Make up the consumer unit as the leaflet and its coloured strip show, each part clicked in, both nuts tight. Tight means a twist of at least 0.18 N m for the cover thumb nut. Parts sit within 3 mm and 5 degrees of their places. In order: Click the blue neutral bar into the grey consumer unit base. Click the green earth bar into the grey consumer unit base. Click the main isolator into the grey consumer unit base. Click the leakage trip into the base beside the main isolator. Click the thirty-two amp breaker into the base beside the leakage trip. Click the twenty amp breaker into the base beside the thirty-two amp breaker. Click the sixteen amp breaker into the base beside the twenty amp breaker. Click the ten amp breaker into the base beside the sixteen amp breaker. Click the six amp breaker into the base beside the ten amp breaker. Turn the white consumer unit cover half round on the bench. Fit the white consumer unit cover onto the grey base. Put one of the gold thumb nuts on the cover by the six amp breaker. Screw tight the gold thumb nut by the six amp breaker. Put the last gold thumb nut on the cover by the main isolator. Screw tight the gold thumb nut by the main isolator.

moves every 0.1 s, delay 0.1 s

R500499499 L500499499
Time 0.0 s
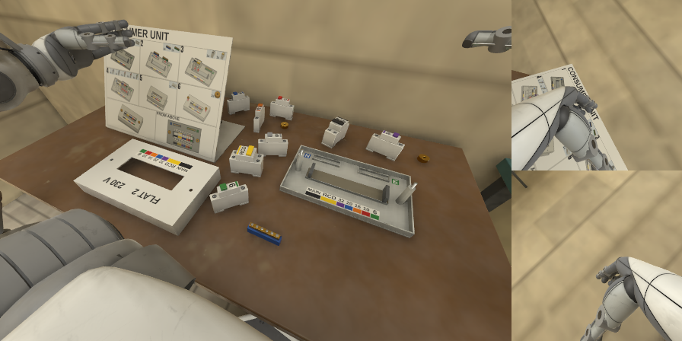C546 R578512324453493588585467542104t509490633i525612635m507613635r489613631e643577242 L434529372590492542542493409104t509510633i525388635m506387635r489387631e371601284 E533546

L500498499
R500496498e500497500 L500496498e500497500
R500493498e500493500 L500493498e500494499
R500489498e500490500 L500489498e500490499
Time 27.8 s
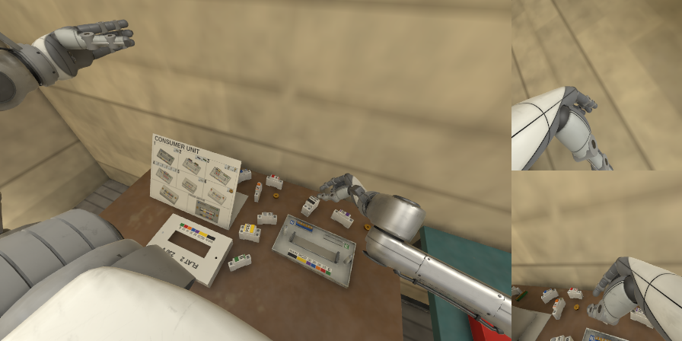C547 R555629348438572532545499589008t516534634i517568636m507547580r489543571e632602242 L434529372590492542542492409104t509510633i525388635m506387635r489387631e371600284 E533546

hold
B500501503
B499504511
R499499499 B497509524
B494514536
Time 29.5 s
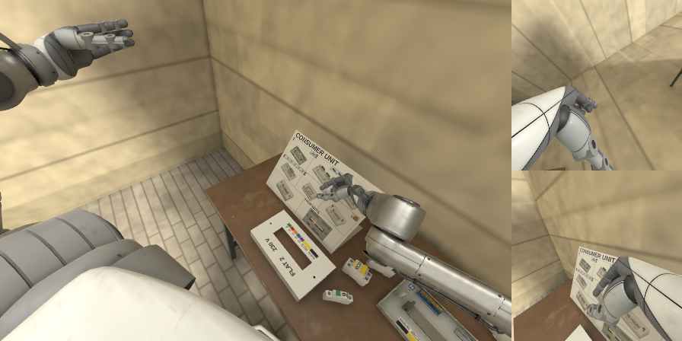C547 R555629348439572532545499589008t516534634i517568636m507547580r489543571e633602242 L434529372590492542542492409104t509510633i525388635m506387635r489387631e372600283 E533546

B496511529
B498506517
B500502508
B503501510
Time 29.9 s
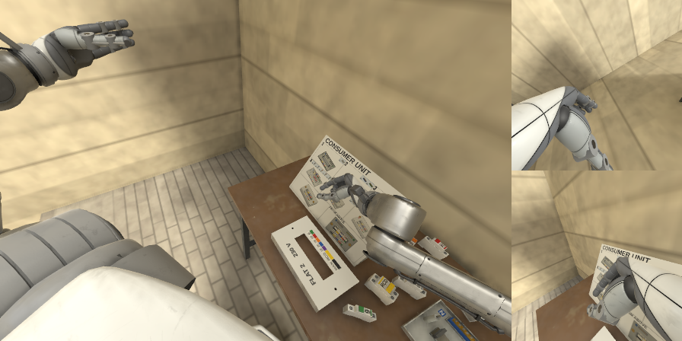C547 R555629348439572532545499589008t516534634i517568636m507547580r489543571e633602242 L434529372590492542542492409104t509510633i525388635m506387635r489387631e372600283 E533546

B507503520
B512505533
B516506544
B519508555
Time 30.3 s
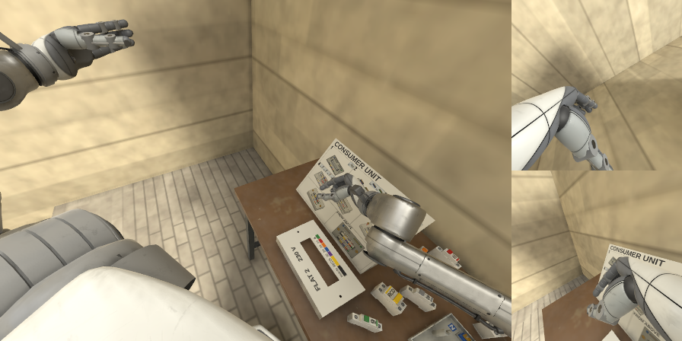C546 R554629349438572533545498589008t516534634i517568636m507547580r489543571e632602243 L434528372590492542542493409104t509510633i525388635m506387635r489387631e371600284 E533546

B521509563
B524510569
B525511574
B526512577
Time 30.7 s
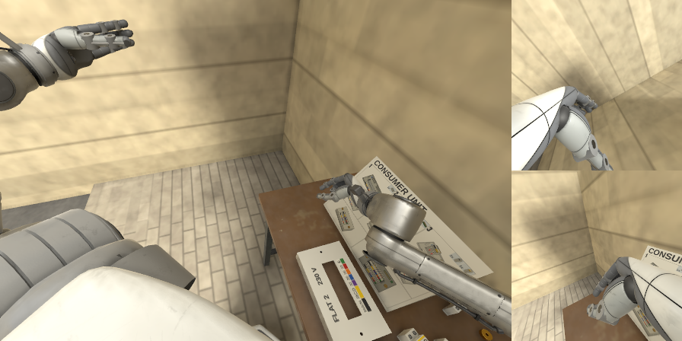C546 R554629349438572532545499589008t516534634i517568636m507547580r489543571e632602243 L434529372590492542542492409104t509510633i525388635m506387635r489387631e371600284 E533546

B525511576
B525511573
B523510569
R500499497501500500500 B521509563
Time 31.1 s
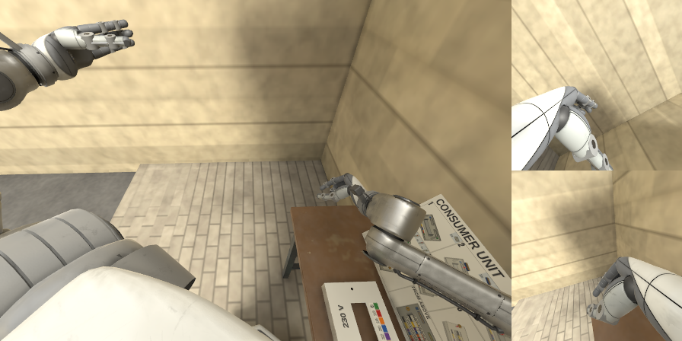C547 R554629348438572532545499589008t516534634i517568636m507547580r489543571e632602242 L434529372590492542542492409104t509510633i525388635m506387635r489387631e371600283 E533546

B518508555
B515507544
R501499498 B512505533
B507502521
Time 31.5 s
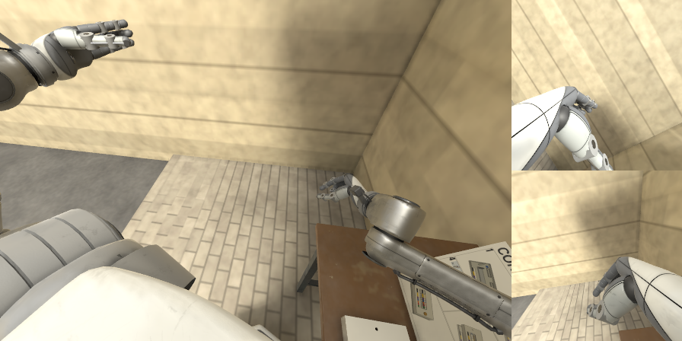C547 R554629348438572533545498589008t516534634i517568636m507547580r489543571e632602242 L434529372590492542542492409104t509510633i525388635m506387635r489387631e371600283 E533546

B503501509
hold
hold
hold
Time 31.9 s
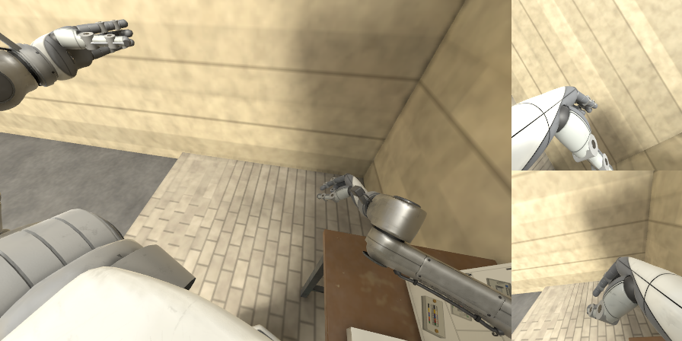C547 R554629348438572533545498589008t516534634i517568636m507547580r489543571e632602242 L434529371590492542542493409104t509510633i525388635m506387635r489387631e371600283 E533546

hold
hold
hold
hold
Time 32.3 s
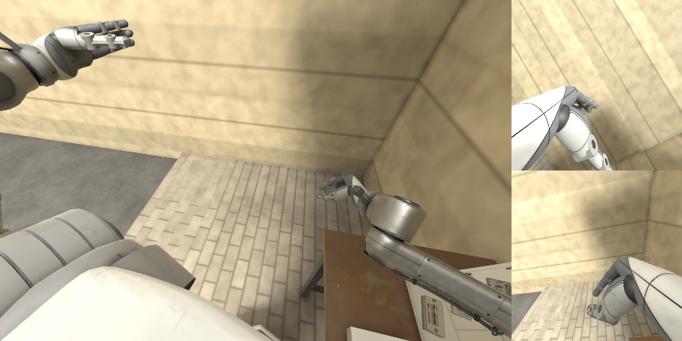C547 R554629348438572533545498589008t516534634i517568636m507547580r489543571e632602242 L434529372590492542542492409104t509510633i525388635m506387635r489387631e371600283 E533546

E499500
E488501
E468502
E441504
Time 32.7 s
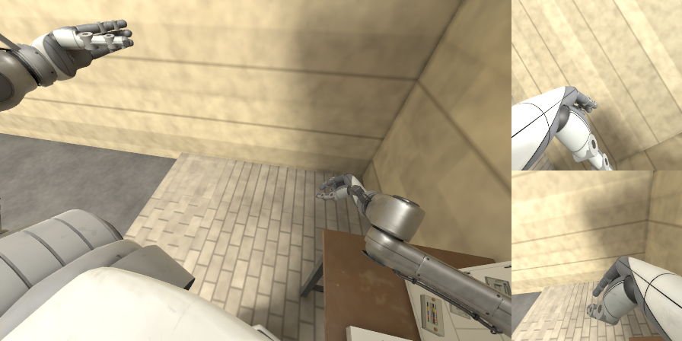C547 R553629349438572532544498590008t516534634i517568636m507547580r489543571e632602244 L432529371590492543543492410104t509510633i525388635m506387635r489387631e371600282 E532546

E413506
E387508
E365510
E348511
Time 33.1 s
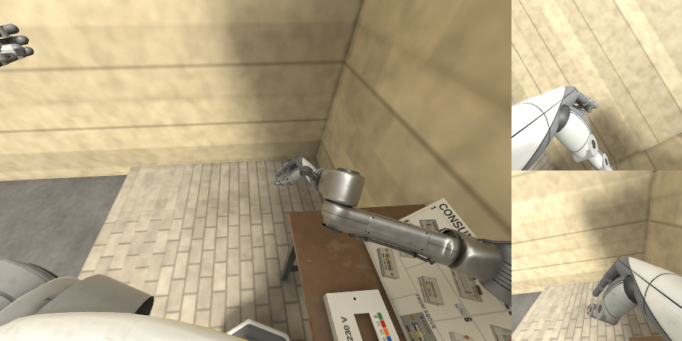C548 R512628359431572511513498599008t516534634i517568636m507547580r489543571e621602285 L391528341571492570569492428104t509510633i525388635m506387635r489387631e361600237 E514547

E336512
E329513
E329513
E335512
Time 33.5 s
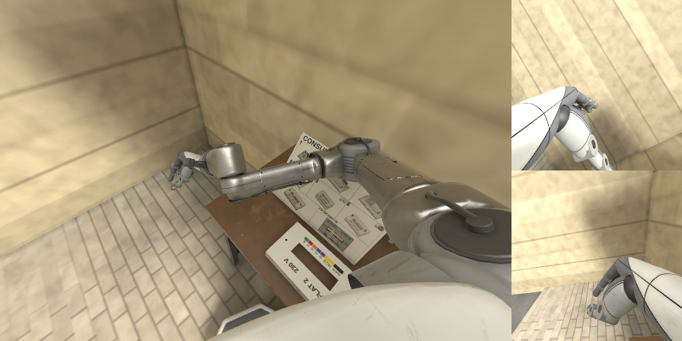C551 R428628336440572464447498585008t516534634i517568636m507547580r489543571e559601348 L346527245511492599599492489104t509510633i525388635m506387635r489387631e389599146 E474550

E348511
E366510
E388508
E415506
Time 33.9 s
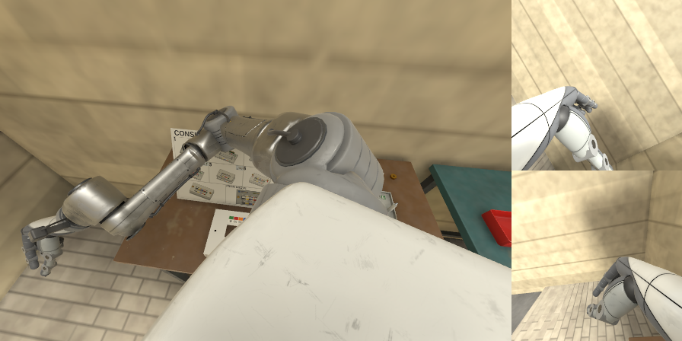C554 R376626258481572433403498526008t516534634i517568636m507547580r489543571e464600356 L378526135440492580580492559104t509510633i525388635m506387635r489387631e477598092 E431554

E444504
hold
hold
hold
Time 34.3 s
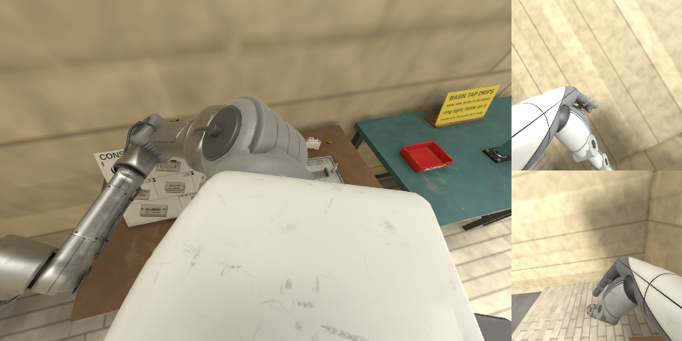C555 R374626228497572430400498502008t516534634i517568636m507547580r489543571e436599343 L405526109423492563564492577104t509510633i525388635m506387635r489387631e511598090 E418555

hold
hold
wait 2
R502494505t499497500i499503500
R502487510501500500500t499494500i499506500
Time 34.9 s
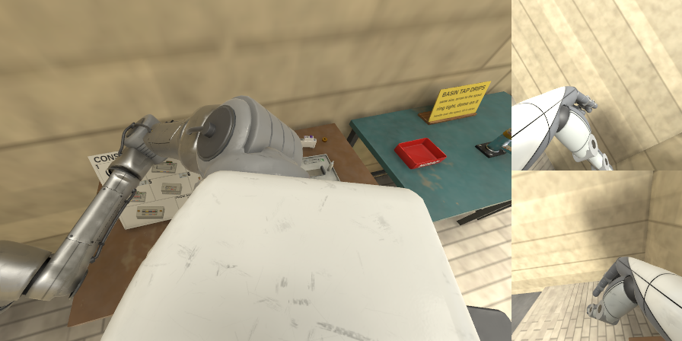C555 R374625227498572430400498501009t516533634i517569636m507547580r489543571e435599343 L406526108422492562563492578104t509510633i525388635m506387635r489387631e513598091 E417555

R503478518503499500500t499491500i500509500
R505470525504499500500t498490500i500510500
R506465530504499500500t499491500i500509500e500458527
R505463534505499500500
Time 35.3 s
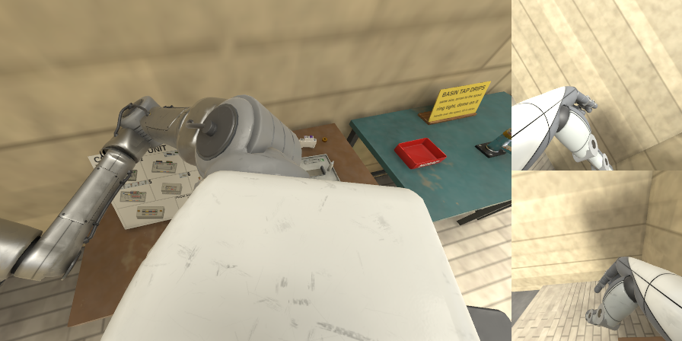C555 R375614236498575434400498500026t514522635i516580636m507547580r489543571e434586352 L406526108422492562563492577104t509510633i525388635m506387635r489387631e513598091 E417555

R505468538505499500500
R506476542505498499500
R507485546505498499500
R508492550505499500500e531466531
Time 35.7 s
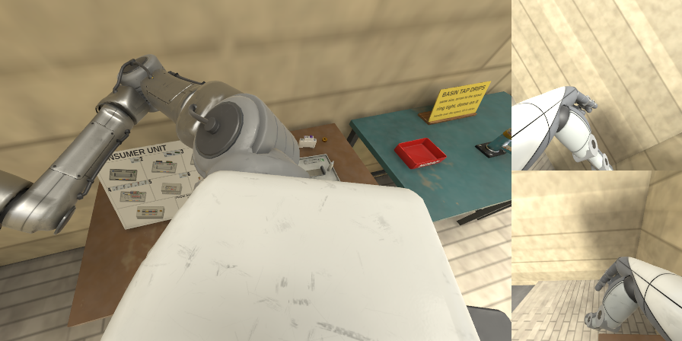C555 R377604252500579439400498498030t513519634i516583636m507547580r489543571e439572362 L406526108422492562563492577104t509510633i525388635m506387635r489387631e513598091 E417555

R508496552505499500500e534465529
R507498552505499500500
R507499551505499500500
R507500552506499500500
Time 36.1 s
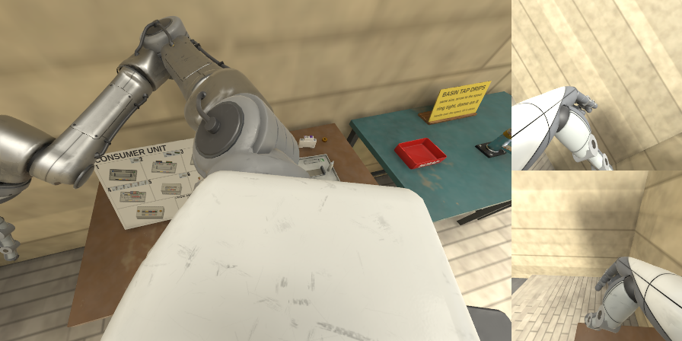C555 R379603274500583445400498497030t513519634i516583636m507547580r489543571e453558375 L406526108422492562563492577104t509510633i525388635m506387635r489387631e513598090 E417555

R507500552506499499500
R508499551505499499500
R508499552505499500500
R507499552505499500500
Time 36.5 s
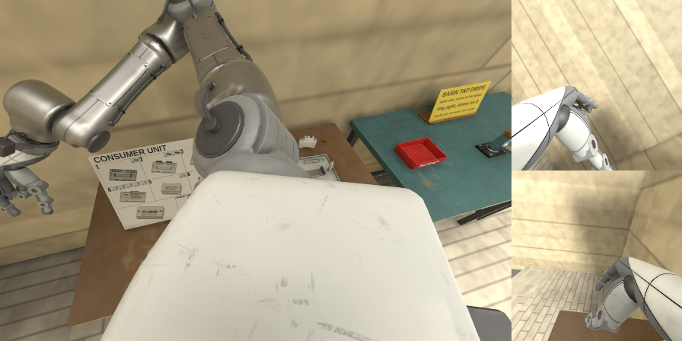C555 R382603297501588452400499495030t513519634i516583636m507547580r489543571e469546382 L406526108422492562563492577104t509510633i525388635m506387635r489387631e513598090 E417555

R507499551505499500500
R507499551505499500500
R507499552506499500500
R507499552506499500500
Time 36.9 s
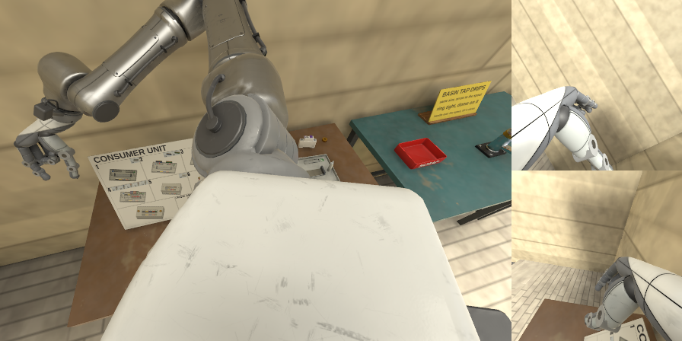C555 R385603320502591458400499494030t513519634i516583636m507547580r489543571e483535385 L406526108422492562563492577104t509510633i525388635m506387635r489387631e513598090 E417555

R507499551506498500500
R508500551506498500500
R507499551505499500500
R507499551505499500500
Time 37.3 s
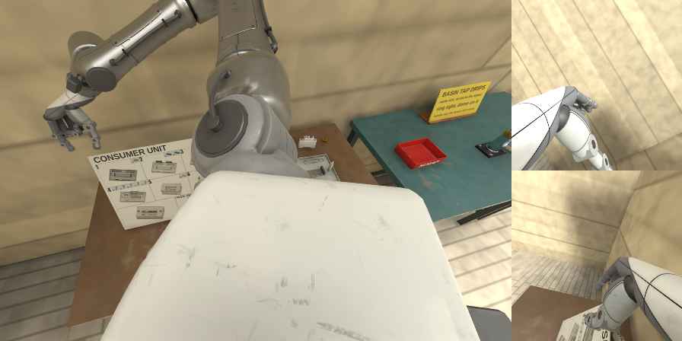C555 R387603343502594465400499492030t513519634i516583636m507547580r489543571e492529385 L406526108422492562563492578104t509510633i525388635m506387635r489387631e513598090 E417555

R507502550506499500500
R507506548506499500500
R506515542506499499500e499500500
R505524536506499500500e495502500
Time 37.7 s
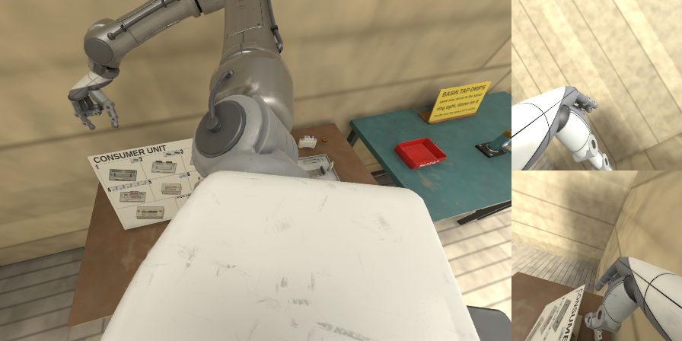C555 R390605365502596473400499490030t513519634i516583636m507547580r489543571e496527385 L406526108422492562563492578104t509510633i525388635m506387635r489387631e513598090 E417555

R504534529505498500500
R504542525505499500500
R504546524506499501500
R504546523506499501500
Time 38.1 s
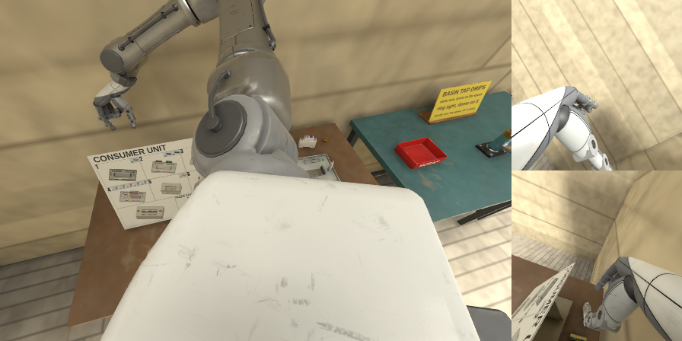C555 R391623379502598481401500488030t513519634i516583636m507547580r489543571e491532385 L406526108422492562563492578104t509510633i525388635m506387635r489387631e513597090 E417555

R504542520505499500500
R503537518505499500500
R503527513504500501500
R502517508
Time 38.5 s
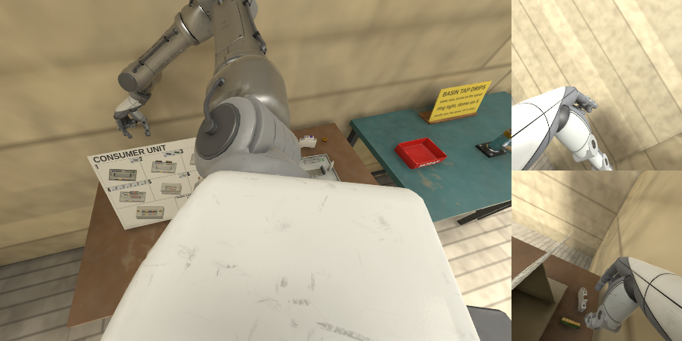C555 R392639387502599487401500487030t513519634i516583636m507547580r489543571e487540386 L406526108422492562563492578104t509510633i525388635m506387635r489387631e513597090 E417555

R502507504
R501501501501500500500
hold
hold
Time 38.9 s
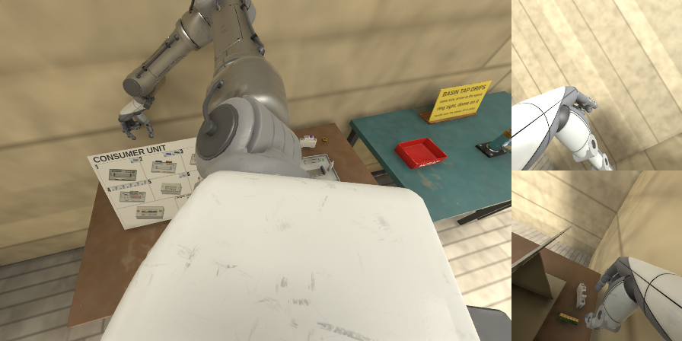C555 R392642388502599488401500487030t513519634i516583636m507547580r489543571e486541386 L406526108422492562563492578104t509510633i525388635m506387635r489387631e513597090 E417555

hold
hold
hold
R501499499
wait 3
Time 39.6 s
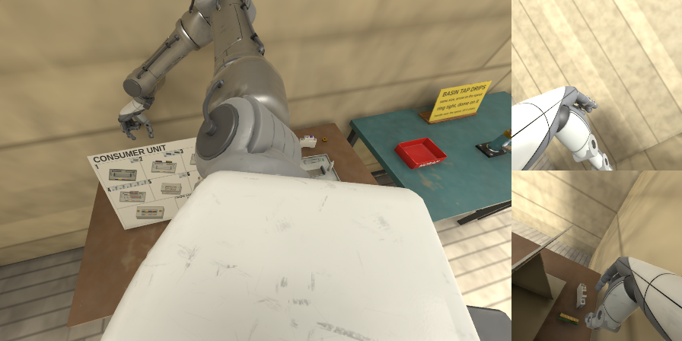C555 R392641388502599488401500487030t513519634i516583636m507547580r489543571e486541386 L406526108422492562563492578104t509510633i525388635m506387635r489387631e513597090 E417555

R500506499500499500500t500502500i500498500
R500514498501498500500
R499524497501497501500
R499534497502496501500
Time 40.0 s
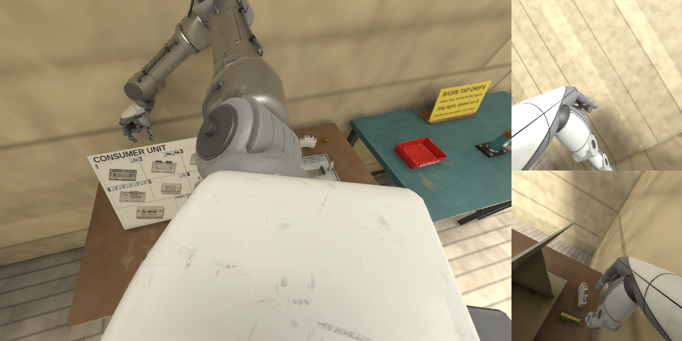C555 R392646388502599489401500485027t514521634i516581636m507547580r489543571e485543386 L406526108422492562563492578104t509510633i525388635m506387635r489387631e513597090 E417555

R498543496503495500500
R498546495503495501500e484532497
R499543496502496501500e486532496 Le500500501
R500537498501497501500e490529495
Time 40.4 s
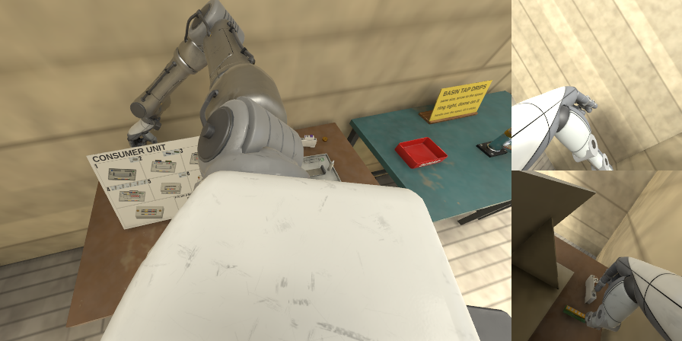C555 R391663386502600492403500478027t514521634i516581636m507547580r489543571e479554385 L406525108422492562563492578104t509510633i525388635m506387635r489387631e513596090 E417555

R501527499e493523496
R501519499e496516497
R501507500501500500500e498507499
hold
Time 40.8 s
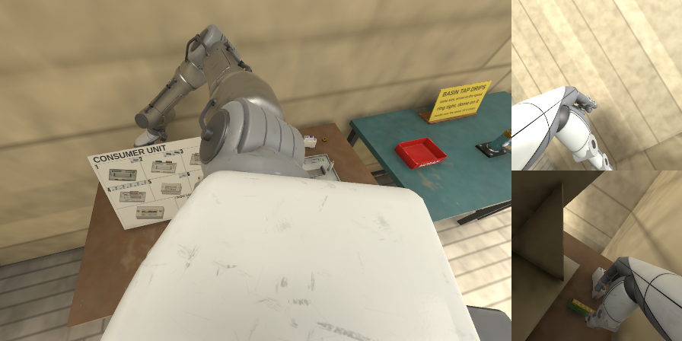C555 R391675385502600493403500476027t514521634i516581636m507547580r489543571e476566383 L406526108422492562563493578104t509510633i525388635m506387635r489387631e513598090 E417555

hold
R501499500
hold
hold
R501506500500499500500t501504500i500496500
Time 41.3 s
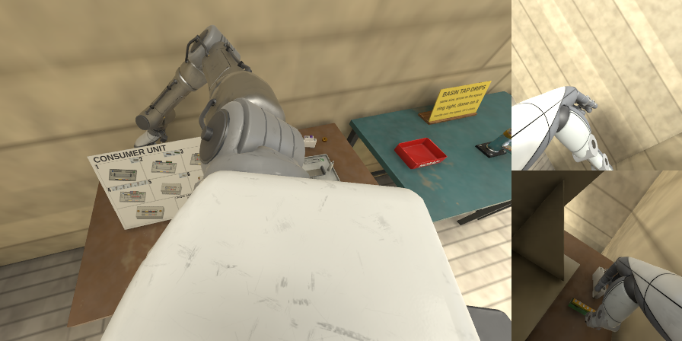C555 R391676385502600493403500476027t514521634i516581636m507547580r489543571e476566383 L406526108422492562563492578104t509510633i525388635m506387635r489387631e513598090 E417555

R500514500t501507500i500492500
R500522499500499500500t502510500i500490500
R501525499500498500500t502511500i500489500
R501521499t502511500i501489500
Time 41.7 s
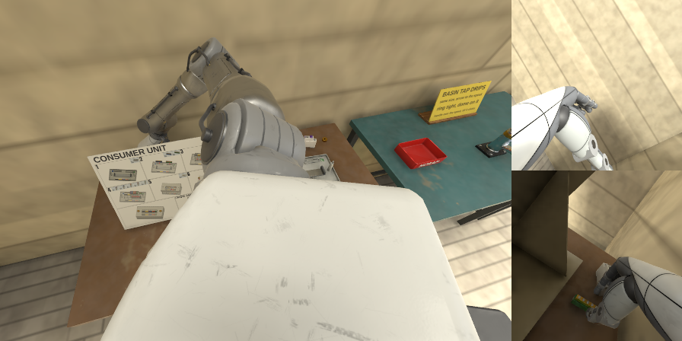C555 R391683385502600493403500474014t515530635i517572636m507547580r489543571e475572382 L406526108422492562563492578104t509510633i525388635m506387635r489387631e513598090 E417555

R501514499t501506500i500494500
Rt501504500i501495500
R501502500t500503499i500495499
Rt501510497i502489496m500500497r500501498
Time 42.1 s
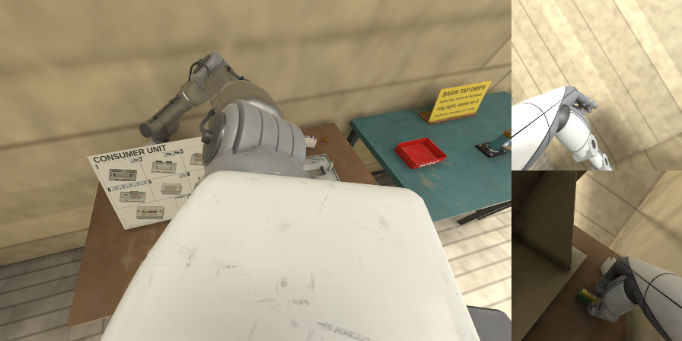C555 R391688385502600493404500473003t516537635i517564636m507547580r489543571e475579380 L406526108422492562563492578104t509510633i525388635m506387635r489387631e513598090 E417555

Rt501511496i502488495r500500497
Rt500506498i501494498m500500496r500500497
Rt501507498i501493498m500500497r500500497
Rt501507498m500500497r500500497
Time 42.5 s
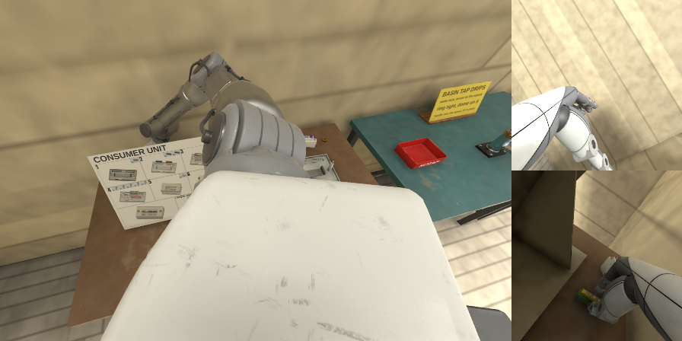C555 R391688385502600493404500473002t516537634i517563636m507548576r489544567e475579380 L406526108422492562563492578104t509510633i525388635m506387635r489387631e513598090 E417555

Rt500507498m500500497r500500497
Rt501507498m500500497r500501497
hold
Rt501507498m500500497r500501498
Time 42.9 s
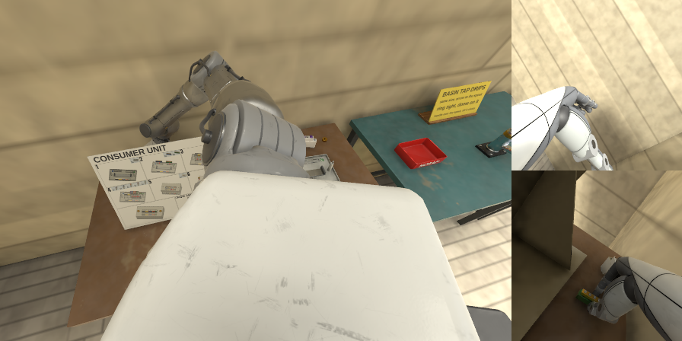C555 R391688385502600493404500473002t516537634i517563636m507548572r489544564e475579380 L406526108422492562563492578104t509510633i525388635m506387635r489387631e513598090 E417555

hold
R501498500t501508498m500501497r500501498
R501492500t501508497i501492497
R500483500t501508497r500501499
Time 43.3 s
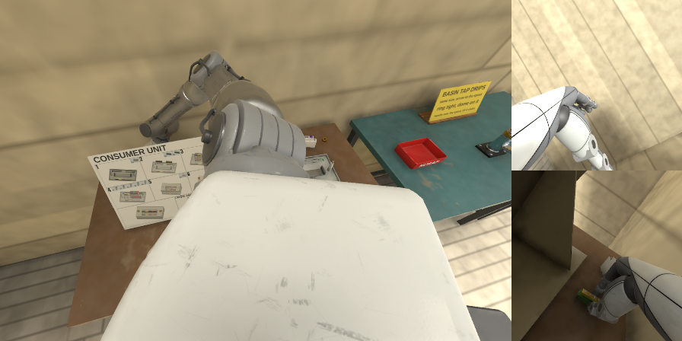C555 R391687385502600493404500473002t516537634i517563636m507549569r489546561e475578381 L406526108422492562563492578104t509510633i525388635m506387635r489387631e513598090 E417555

R500470499t501508497m500500499e502469507
R501459499
R501450500t501509497i502491497
R501446500t501511497i502489496
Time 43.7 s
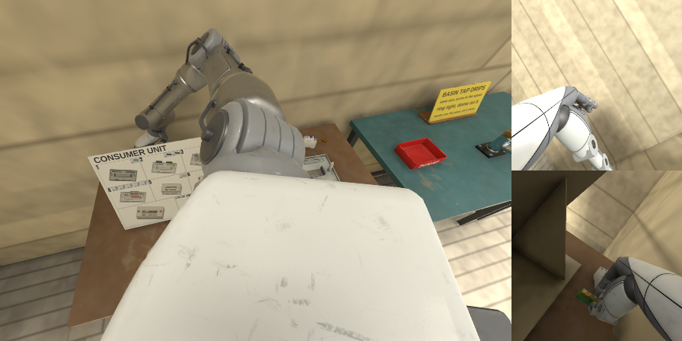C555 R391674385502600494404500473002t516537634i517563635m507549568r489546561e476567383 L406526108422492562563492578104t509510633i525388635m506387635r489387631e513598090 E417555

R501444499t501513496i502487495
R501444499t501515496i502485495e514461503
R501444498499501500500t501517494i502484494e514463502
R502445496t502519494i503482493r500501499e517468501
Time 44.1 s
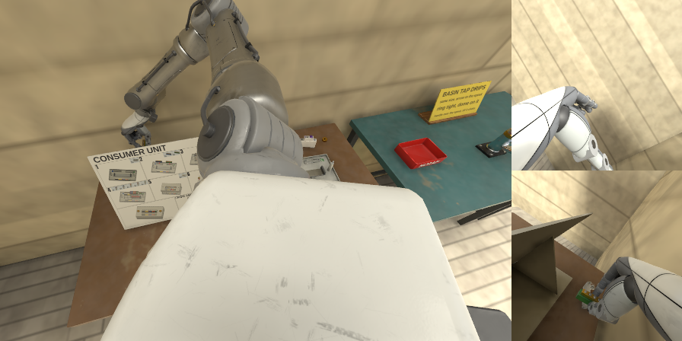C555 R391649385502600494404500473002t516538634i518562635m507549568r489546561e482549386 L406526108422492562563493578104t509510633i525388635m506387635r489387631e513597090 E417555

R502444494497503499500t502518494i503481493e517471500
R503445492496504499500t502518494e517473499
R504448488495505499500t502518493
R504453482494506499500t502518493
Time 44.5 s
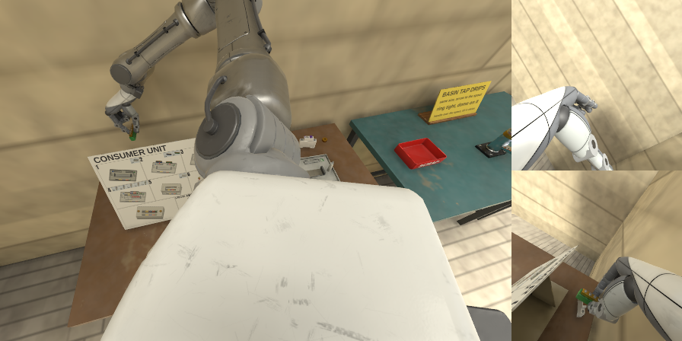C555 R392626382502599490402500478001t517538634i517562635m507549568r489547560e490536386 L406526108422492562563492578104t509510633i525388635m506387635r489387631e513598090 E417555

R503462473493508499500t502518493
R503472465493509499500t502518494
R504482456492510499500t502518494
R504489451491510499500t502518494
